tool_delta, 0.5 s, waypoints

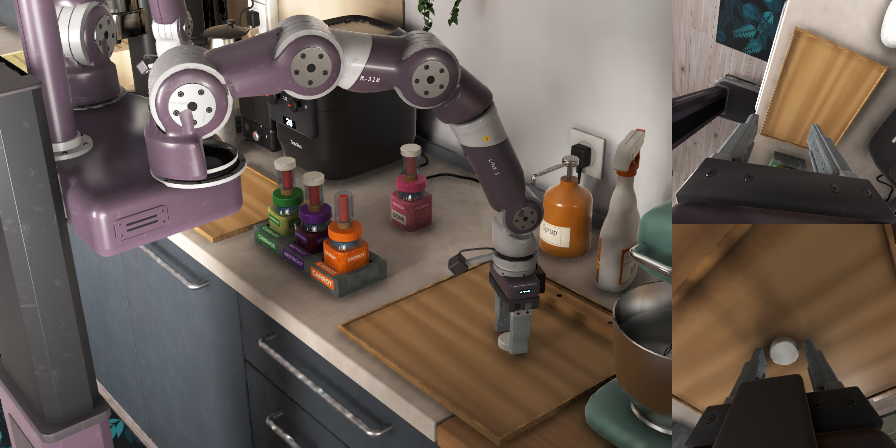R 239 887 1319, 0 100 0, 18 0 -98, 56. L -336 735 1847, -1 100 -1, 70 1 71, 69. Base. Camera 914, -2 46 89, 100 5 0

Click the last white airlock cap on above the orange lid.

R500501506500501500478 L500500500500500500500 B500500500
